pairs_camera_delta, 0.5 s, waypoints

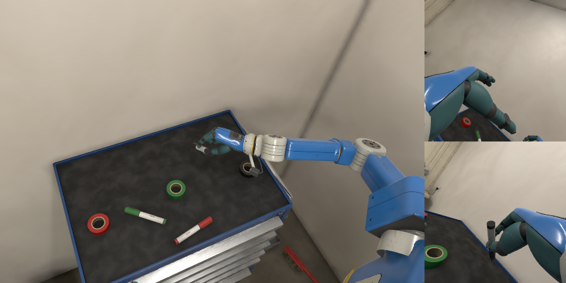R -29 21 1071, -75 34 57, -60 -71 -36, 3, tips 15 34 124, 16 60 125, 7 44 63. L -98 303 656, 20 -80 56, 89 39 24, 96, tips 15 12 123, 21 -106 124, 4 -106 125. Camera 1004, 9 -60 -79

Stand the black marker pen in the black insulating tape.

R: position x=+112 y=-4 z=+17 rotation rx=-33.6 ry=+10.0 rz=+1.8 grip=-3 thumb thumb_x=+1 thumb_y=+15 thumb_z=-5 index index_x=+2 index_y=-14 index_z=-5 middle middle_x=+0 middle_y=+0 middle_z=+0 | L: position x=+0 y=+0 z=+0 rotation rx=+0.1 ry=+0.0 rz=+0.0
